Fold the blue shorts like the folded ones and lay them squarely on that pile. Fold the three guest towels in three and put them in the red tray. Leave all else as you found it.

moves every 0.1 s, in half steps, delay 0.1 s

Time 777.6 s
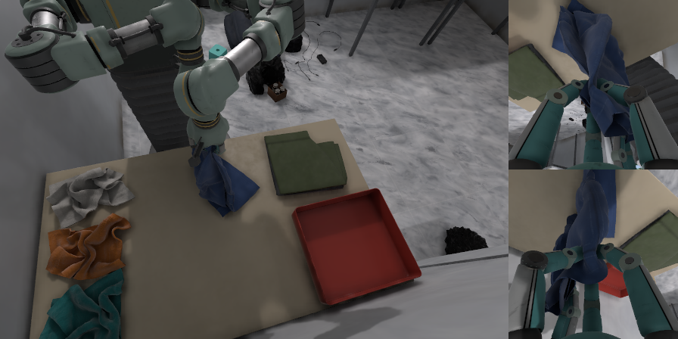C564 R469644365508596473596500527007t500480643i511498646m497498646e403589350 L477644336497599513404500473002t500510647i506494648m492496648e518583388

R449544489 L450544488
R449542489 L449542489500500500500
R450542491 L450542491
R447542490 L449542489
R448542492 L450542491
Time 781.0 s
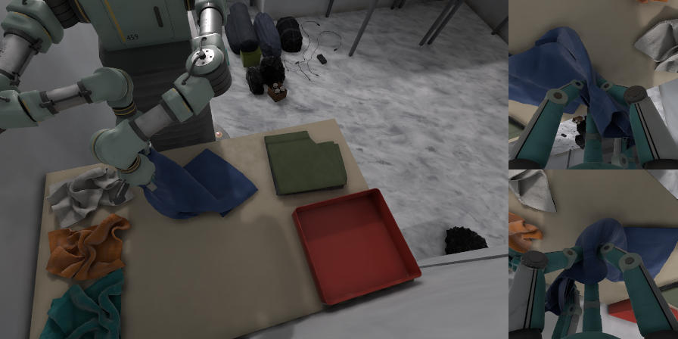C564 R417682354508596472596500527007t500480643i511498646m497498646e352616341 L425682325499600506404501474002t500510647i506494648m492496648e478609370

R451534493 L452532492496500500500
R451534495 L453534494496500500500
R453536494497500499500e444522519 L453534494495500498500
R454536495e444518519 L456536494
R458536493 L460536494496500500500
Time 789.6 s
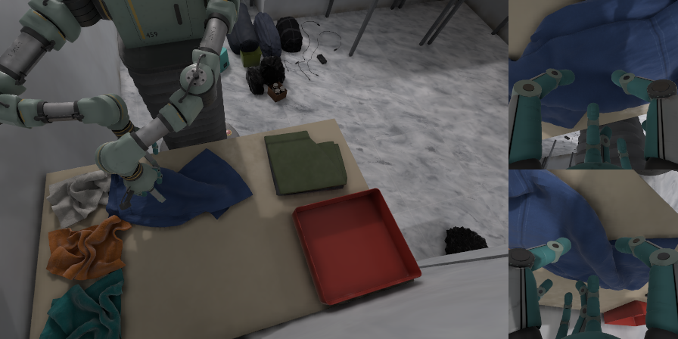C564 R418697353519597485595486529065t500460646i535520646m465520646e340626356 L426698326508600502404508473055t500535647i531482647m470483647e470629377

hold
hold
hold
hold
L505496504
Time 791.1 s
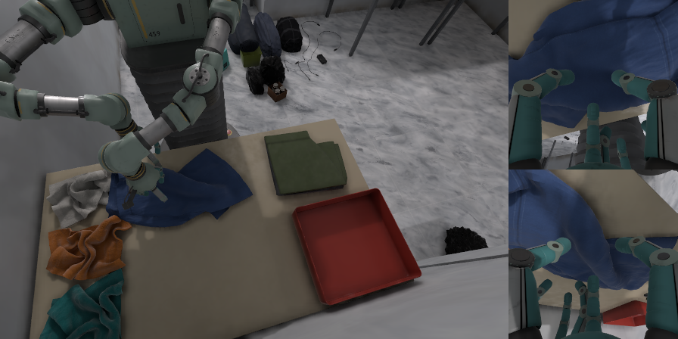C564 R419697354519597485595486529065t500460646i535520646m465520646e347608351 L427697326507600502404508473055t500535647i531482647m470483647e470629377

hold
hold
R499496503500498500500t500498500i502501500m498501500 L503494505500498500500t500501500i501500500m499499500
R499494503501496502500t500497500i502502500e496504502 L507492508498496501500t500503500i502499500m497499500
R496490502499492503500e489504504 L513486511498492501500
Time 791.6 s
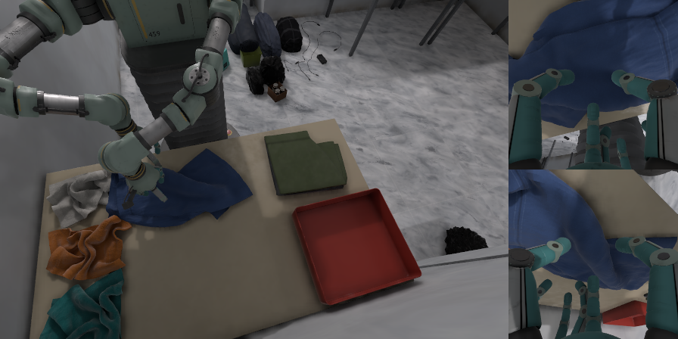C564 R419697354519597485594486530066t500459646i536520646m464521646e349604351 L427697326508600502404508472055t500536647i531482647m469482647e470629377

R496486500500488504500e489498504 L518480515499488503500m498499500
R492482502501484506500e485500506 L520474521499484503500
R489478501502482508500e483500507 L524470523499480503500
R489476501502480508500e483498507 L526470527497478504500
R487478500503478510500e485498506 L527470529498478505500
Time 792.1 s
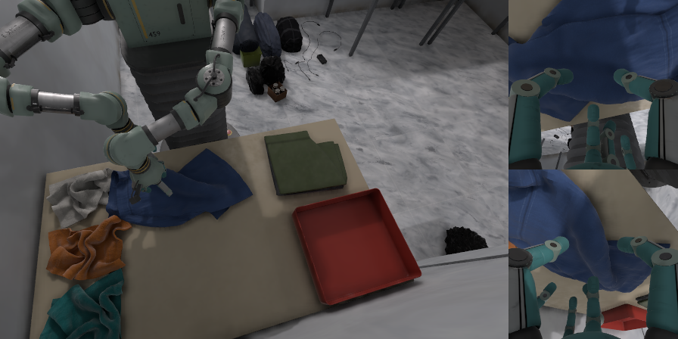C564 R417694353516598488591490540069t500457646i537521646m463521646e346604352 L431693329506600501408506462060t500538647i532481647m467481647e479628376

R487478500503478510500e491492505 L527470529498478505500
R487480500501478511500 L527472529500476504500
R487482500500478509500 L527478529499476503500
R485484501502476508500 L528480530497476504500
R485488501502476508500 L528484530497478504500
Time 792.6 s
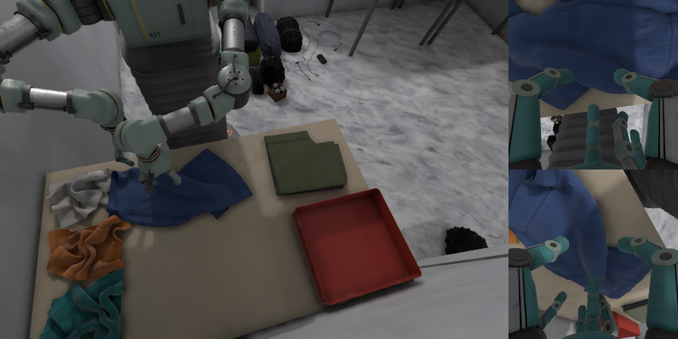C564 R414690353511599492583495555069t500457646i537521646m463521646e344602353 L437688335502600501416502445060t500538647i532481647m467481647e492627376

R485492501503476510500 L526488531497476504500
R486494503502476508500 L524492532499472503500
R486496503501472506500 L525496534501466502500
R481498503501470506500 L528498535501462502500
R479498503501468506500 L529498537500460500500
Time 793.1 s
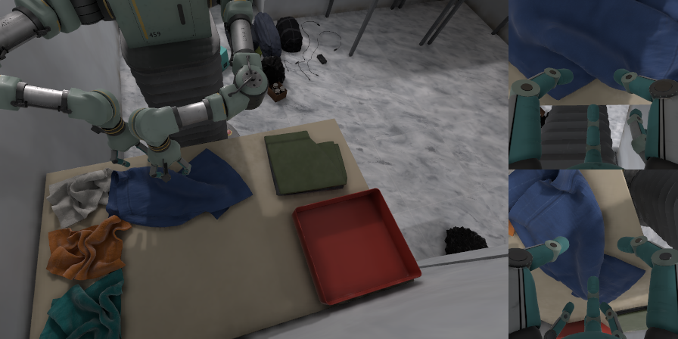C564 R410689353507600496571498570069t500457646i537521646m463521646e343598354 L442686341500600499430500429060t500538647i532481647m467481647e502629377

R480496504500468504500 L528498539500458500500e535508510
R481496503502468504500e485504506 L528498539500458500500e535506510
R480498504502468504500e488506507 L528498539500458500500
R480498504503468505500e487504505 L526498540500460500500e534508511
R481498506501468506500e489504506 L526498538500460500500e532504512
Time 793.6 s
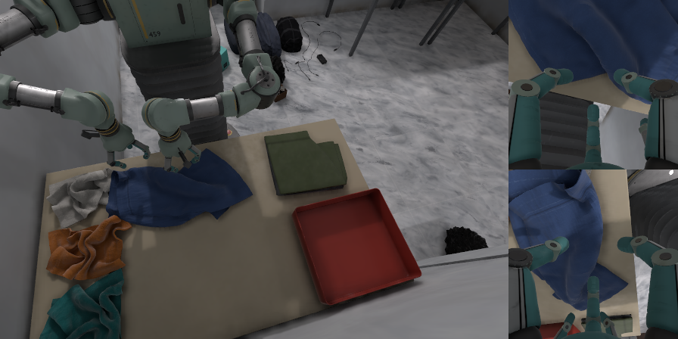C564 R405689354504600498551499586069t500457646i537521646m463521646e340597355 L448686349500600499457499410060t500538647i532481647m467481647e511632380

R482496505500468504500e489510504 L524498539503460501500e528504510
R484498504500470504500e490508503 L521498539503458501500e526506511
R486498503500470504500 L518498538501458502500e525508512
R487498505502470504500 L515498535500458500500e521504509
R489500506501472502500e495504503 L514500534500460500500e519506510
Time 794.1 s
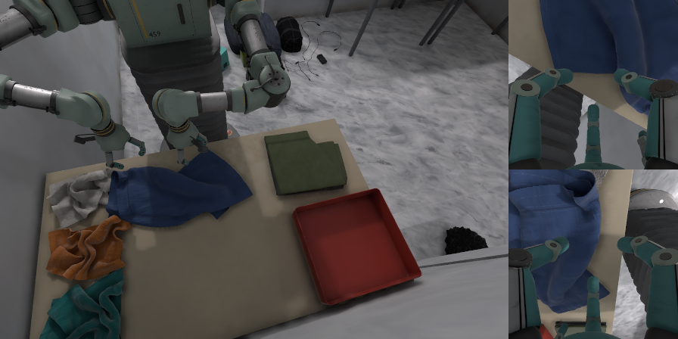C564 R401689354501600500529500596069t500457646i537521646m463521646e338598357 L453686357500600500487500401060t500538647i532481647m467481647e518633383

R489502506501474502500e489516504 L514506534500460500500
R490506503498474501500 L511510533500460500500e516516512
R490510503500474500500 L511516533500460500500e515514510
R490514503500474500500 L511520533500460500500e513516511
R493518504500474500500e494520501 L509526534500460500500e514520513
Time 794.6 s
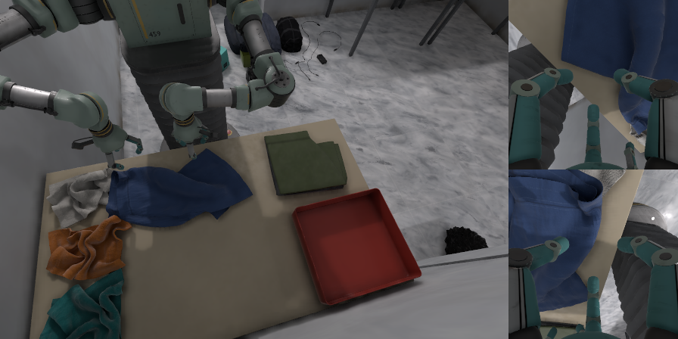C564 R398690354500600500510500599069t500457646i537521646m463521646e335600358 L455688364500600499515499401060t500538647i532481647m467481647e522636385

R493520504498474501500e492528502 L508530532500460500500e511518512
R493522504498474501500 L507534530500460500500e511518512
R493524504500474500500 L506536531500460500500e510516510
R496526505500476500500 L504536532500462500500e510516510
R497526504500476500500 L503536530500462500500e507516510
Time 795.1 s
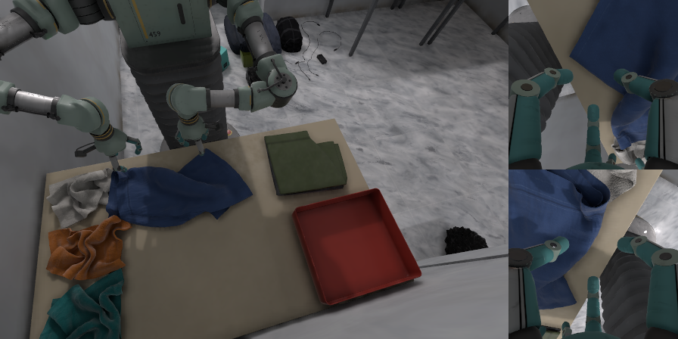C564 R396696355500600500488500599069t500457646i537521646m463521646e334604358 L457696371500600499548499412060t500538647i532481647m467481647e525640388

R497522504500480500500 L503534526501466502500e504520511
R497518504500482500500e500520500 L502528520501472502500e503516510
R499512503500488500500e496524502 L501520515500480500500e502506504
R499508503500492500500e498520501 L500512509500488500500
Re498514501 L501504506500494500500
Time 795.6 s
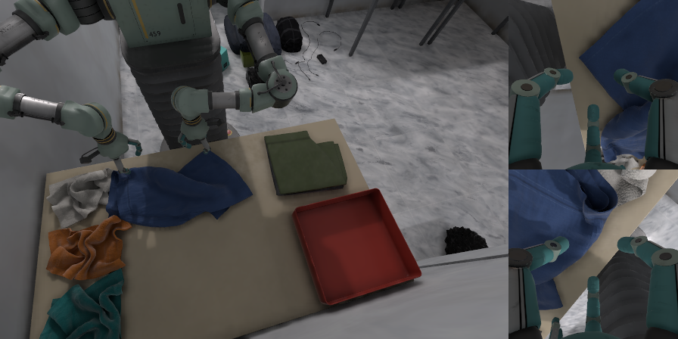C564 R396700355500600500475500597069t500457646i537521646m463521646e334608358 L457703375500600500565500424060t500538647i532481647m467481647e526643390

hold
L502498504
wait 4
L500498500
hold
hold
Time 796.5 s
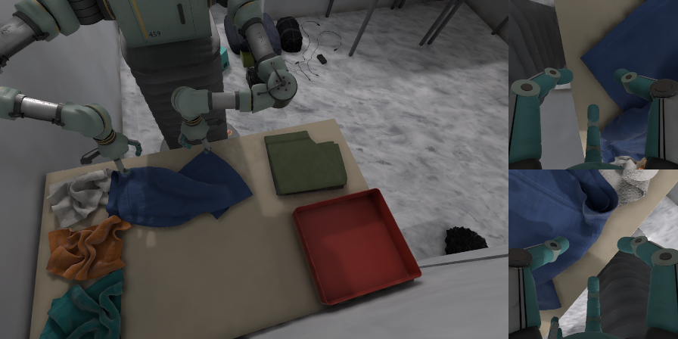C564 R395701355500600501474499596069t500457646i537521646m463521646e333609358 L457704375500600500567500426060t500538647i532481647m467481647e526643390

L501498502
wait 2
R502504504497500499500 L501504502
R502512504 L501510502
R500524504497500499500 L500522500499500498500
R499534503496500500500 L500532500
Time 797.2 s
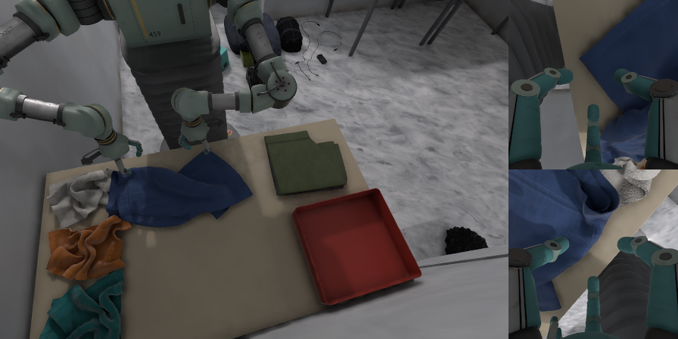C564 R396703355500600500473501596069t500457646i537521646m463521646e333610358 L457705375500600500567500426060t500538647i532481647m467481647e526644390

R499542503496500500500 L500538500
R499544503495500498500 L500540500
R500544504495500498500 L499538498497500499500e495512503
R500542504 L499538498e492502498
R502534504496500500500 L500530500
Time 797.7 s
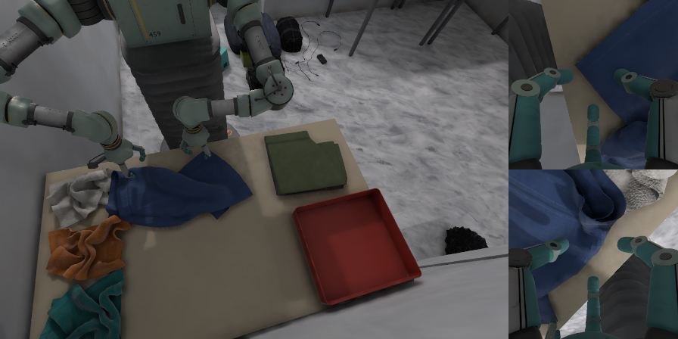C564 R395713355501600496473504596069t500457646i537521646m463521646e334617358 L457714374501600499567499426060t500538647i532481647m467481647e524648391

R501524502 L500520500
R502512504497500499500 L501510502
hold
hold
hold
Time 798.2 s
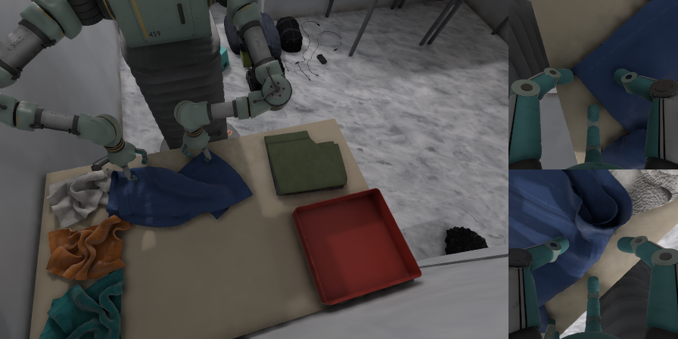C564 R395717355501600495474506596069t500457646i537521646m463521646e335620358 L457718374501600499567498426060t500538647i532481647m467481647e524648391

L501498502
R501500502 L501500502
R501502502 L501504502
R501504502 L501504502
R501504502 L501504502
R501504502 L501504502
R501504502 L502506504
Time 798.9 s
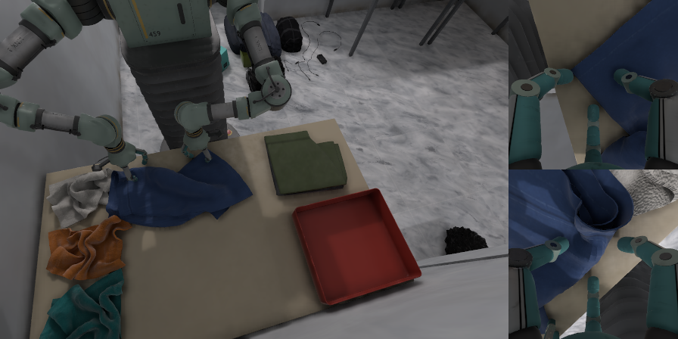C564 R395718355501600495474506596069t500457646i537521646m463521646e335621358 L457719374501600499567498426060t500538647i532481647m467481647e523649391

R501504502 L502506504
R501504502 L502506504
R501504502 L501506502
R501504502
R501504502
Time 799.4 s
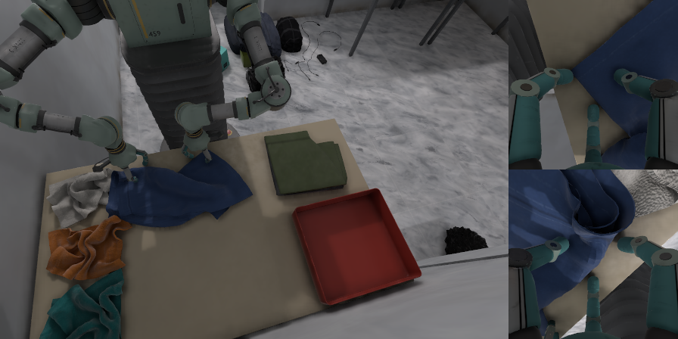C564 R395720355501600494473506596069t500457646i537521646m463521646e336622358 L457720374501600498567498426060t500538647i533481647m467481647e523650391

Ri500500501m499500501
Li501500500
Ri500500501
hold
Rt500504500i497498500m503498500 Lt500495500i497502500m503502500
Rt500505500i496498500m504497500 Li496502500m504503500
R502502499 L504504503t500495500
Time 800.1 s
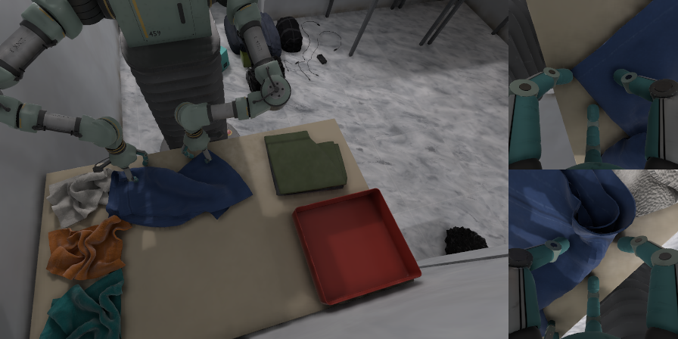C564 R395720355501600495473505596068t500458646i537521646m464521646e336622358 L457720374501600498567498426058t500537647i533481646m468481646e523650391

R501502497t500505500i496498500 Lt500495500i496502500m504502500
R501502497t500505500i496498500m504497500 L504504503t500495500i496502500m504502500
R501502497t500505500i496497500 L504504503t500495500m504502500
R501502497t500505500m504498500 L504504503t500495500i497502500m504502500
R501502497t500505500i497497500m504498500 L503502501t500495500i497502500m504502500
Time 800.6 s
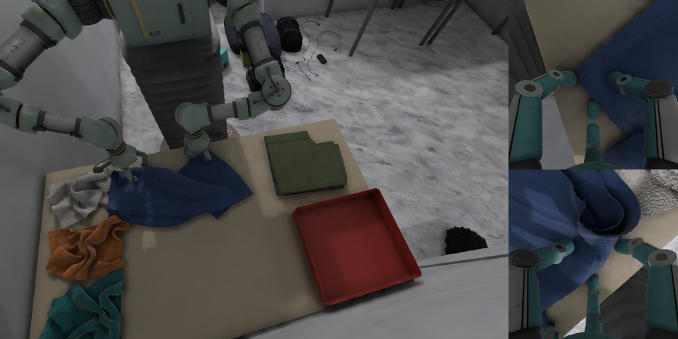C564 R396720354501600495473506596057t500464647i532519646m469518646e336622357 L457720374501600498567498426046t500530647i528483646m474484646e523650391

R501502497t500505500i497497500m504498500 L503504501t500495500i497503500m504502500
Rt500505500i497497500m503497500 Lt500495500i497502500m504503500
R502502499t500505500i497497500m503497500 L504504503t500496500i497502500m504503500
Rt500505500i497498500m503498500 Lt500496500i497502500m504503500
R500504500t500505500i496498501m504498501 L504504503t500496500i497502500m504502500
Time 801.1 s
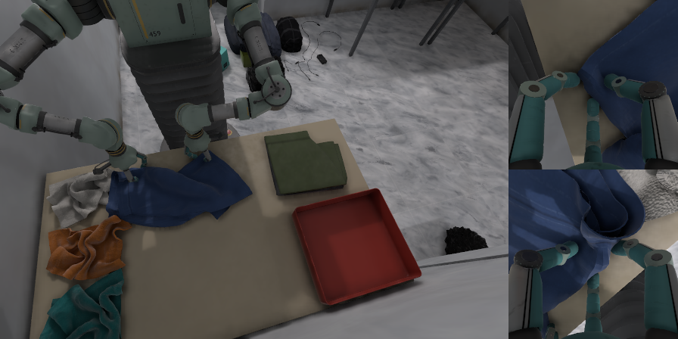C564 R396720353502600494473506596046t500470647i528516646m473515646e336622357 L457720373501600498567498426035t500524646i524486646m479488646e524649391

R500504500t500505500 Lt500496500i497502500m504502500
R500504500t500505500i496498500m504498500 L504504503t500496500i497502500m504502500
R502504499t500506500i495497500m505497500 Lt500496500i497502500m504503500
R502504499t500506500m505497500 L503504501i497502500m504503500
R500504500t500506500i496497500m504497500 Lt500497500i497502500m504503500
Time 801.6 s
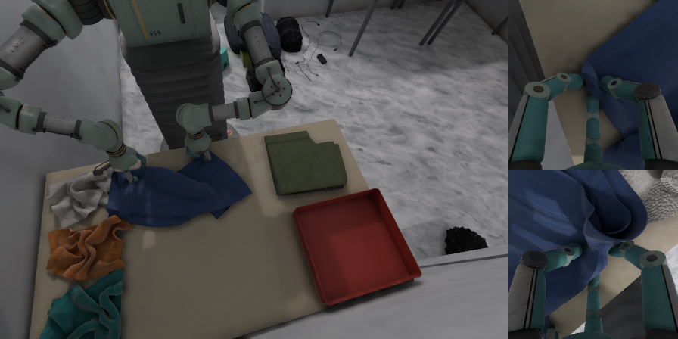C564 R396720352502600494474507596036t500476647i524514647m478513647e337622357 L458720373501600498567498426025t500518646i520488646m484490646e524649392

Rt500500499i495497500m505497500 Lt500497501i497502500m504503500
R499504503i495497500m505497500 L504504503t500497501i496502500m504503500
Rt500498500i495497500m505497500 Lt500497501i496502500m504503500
Ri495497500m505497500 L502504504t500502500i496502500m505503500
Ri495497500m505497500 Li496503500m505504499
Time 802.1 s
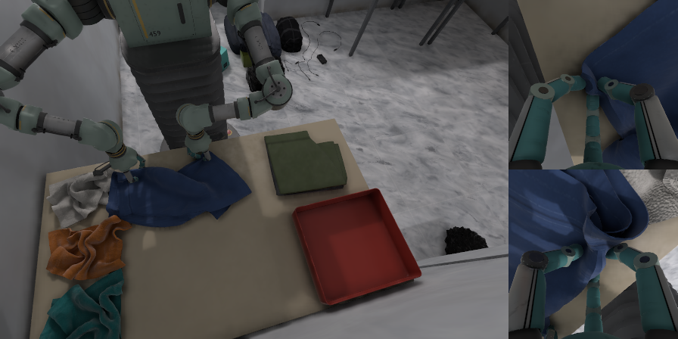C564 R396720351502600494474506596026t500476646i518511647m484510647e337622357 L458720372501600498567498426016t500515647i516490646m488492647e524649392

Ri495496499m505497499 Li496503500m506504499
Rt500499500i495496499m505496499 Li496503500m506504499
Ri495496499m505496499 Li495503500
R499504503i495497500m505497500 Li495503500m505504500
Rm504498500 Li495503499m505504499
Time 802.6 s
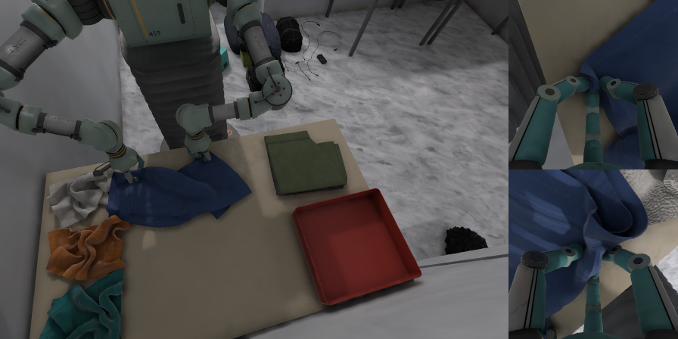C564 R396720351502600494473506596016t500477646i512507647m490505647e337622357 L458720372501600498567498426010t500518646i511494647m493495647e524649392

Ri495497500m505498500 Li495503499m506504499
Ri495497500m505497500 Li494503499m506504499
Ri494497499m506497499 Lm502502499
Ri494497499m506497499 Lt500495498i492503496m508505495
Ri493497499m507497499 Lt500484493i479511486m521512485
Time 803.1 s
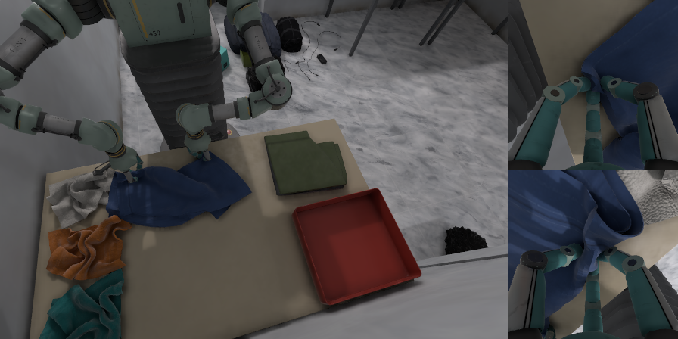C564 R396719351502600494473506596012t500476646i510505648m493503648e337622357 L458719373501600498567498426009t500519647i510496648m494497649e524649392

Rt500506498i489495494m511495494 Lt500476487i470516475m532518473
Rt500517493i477488484m523488483 L504504503t500474484i467518470m534519468
Rt500526487i466482471m533483470 Lt500476485i467517471
Rt500524488i465484470m534484469
Rt500522488 Lm533518469
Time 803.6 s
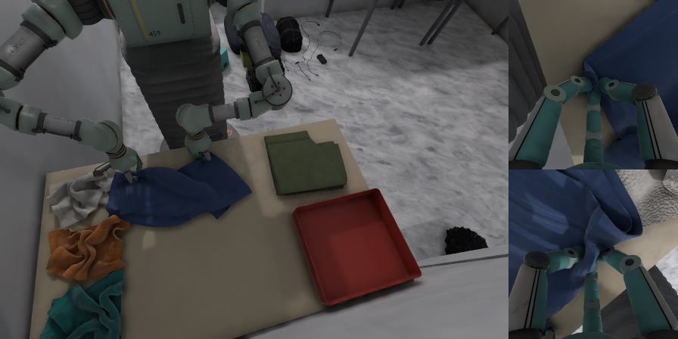C564 R396720351501600494473506596006t500482645i508501647m495500647e337622357 L458720372501600499567498426004t500515645i509498647m496498647e524649392

Rm534484469
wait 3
R500500504 L506500503
R502496504 L509494504500502500500
R502486504 L516486505500504500500
R504474503503500501500 L523474504500508500500
R505462502 L530462504500510500500
R507454501503500501500 L534452504500512500500
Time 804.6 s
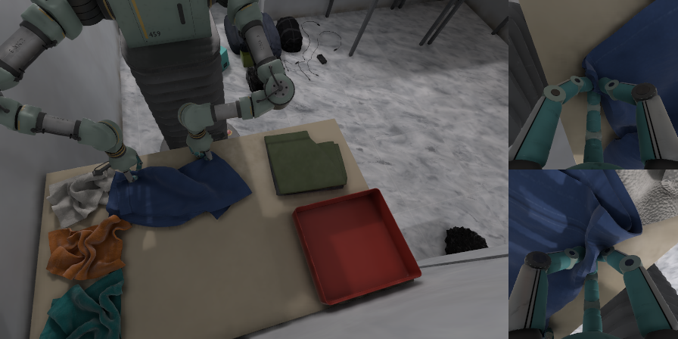C564 R397718351501600495473505596005t500482645i508501647m495500647e337621357 L460718373501600499566498425004t500515645i509498647m496498647e526648392

R509448500503500501500 L537448505502512499500
R510446497504500503500 L539446504503512501500
R510446497505500502500 L539448501503512501500
R510446497 L539446501501512502500
R511446496503500501500 L540446499500514500500
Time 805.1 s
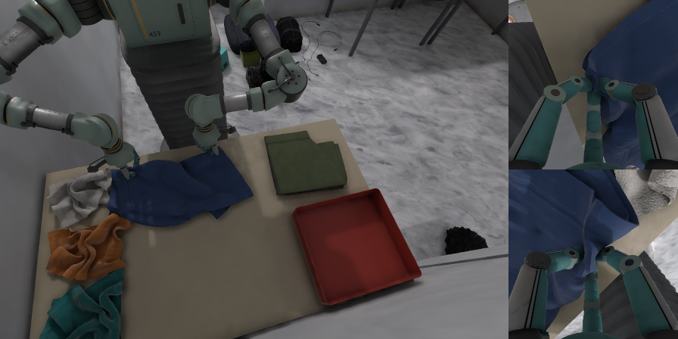C564 R398708350500600498473502596005t500482645i508501647m495500647e337614356 L468707373501600500558499419004t500515645i509498647m496498647e534639393

R511446496503500501500 L538446500500514500500
R513446495e509462495 L538446500500512500500
R513446495503500501500 L538446500500512500500
R515446494 L539448497500510500500
R517446493 L541448496502510499500
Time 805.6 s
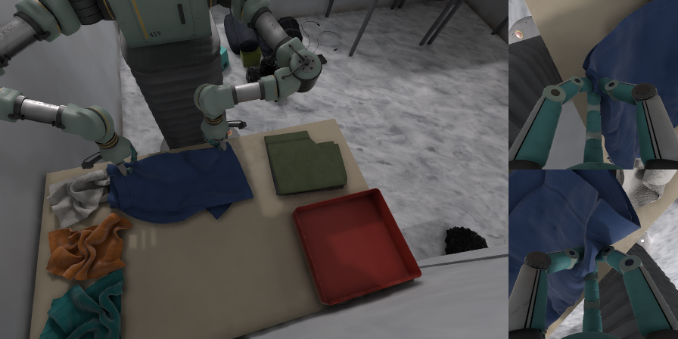C564 R401696349500600500473500596005t500482645i508501647m495500647e337607356 L477696372500600500550499414004t500515645i509498647m496499647e542629395

R518448490 L544448492502510499500
R518448490 L543448490500510500500
R519446489 L543448490500510500500
R519446489 L543448490500510500500
R521446489 L542446489500510500500
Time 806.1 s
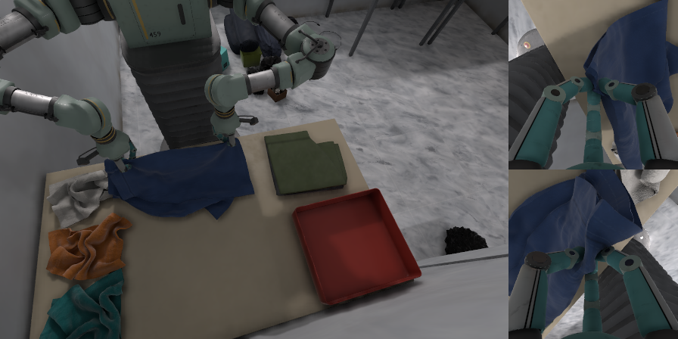C564 R404685346500600500473500596005t500482645i508501647m495500647e339600355 L486685370500600500543500410004t500515645i509498647m496499647e549619399

R518446488 L540446490500510500500
R517446486 L537446489500510500500i472517474
R516446487 L535446490500510500500m532518470
R513444486 L531446490502510499500
R509444488 L528444489501508497500
